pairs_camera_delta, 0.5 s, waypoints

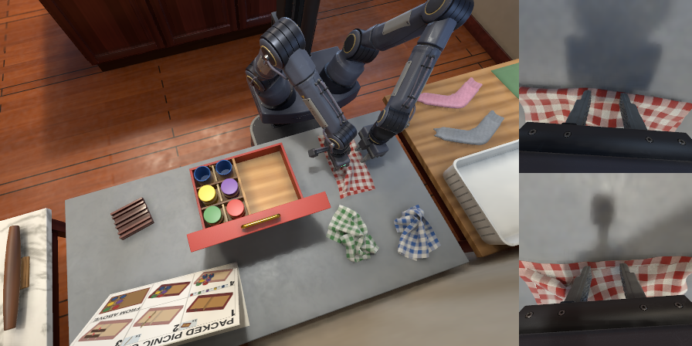R 282 -39 995, 15 34 93, -30 -88 37, 42. L 392 -72 1008, -9 41 91, 30 88 -37, 42. Base. Camera 1730, -2 -38 -93

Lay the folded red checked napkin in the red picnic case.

R: position x=+1 y=+0 z=+3 | L: position x=-1 y=+1 z=+4 | base forward=+0 left=+0 turn_left=+0.0
